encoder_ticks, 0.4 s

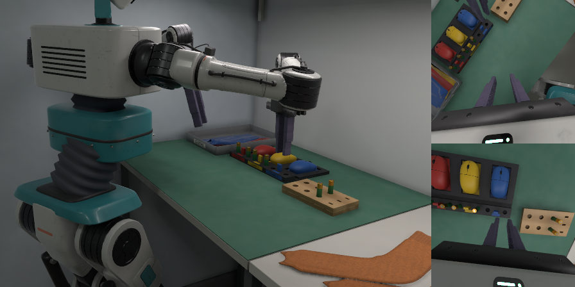R joints 65 73 -63 109 84 -96 59, 410 -384 98, 0 -1 -100, -43 -91 0, 22. L joints 83 -9 -74 104 77 -97 39, 286 -164 177, 8 -25 -97, -94 -34 1, 39. Torso joints 340. Base. Camera -759 -920 474, 80 53 -27, 56 -83 2
2791,2882,1336,3291,3007,959,2721,22,2987,1942,1210,3231,2925,946,2494,39,340,0,0,2048

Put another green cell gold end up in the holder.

2749,3026,1345,3309,3046,1017,2612,26,2987,1942,1210,3231,2925,946,2494,39,340,0,0,2048
